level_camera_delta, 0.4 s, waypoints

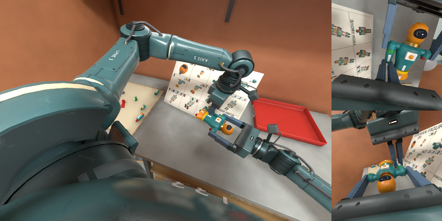R 200 372 308, -75 -4 66, 66 0 75, 102. L 186 362 373, -11 99 11, -65 2 -76, 7. Base. Head 47 44. Camera 526, 0 69 72, 100 0 0

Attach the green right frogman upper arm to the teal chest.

R489498507500495500490 L509500491497500497493 B500500500
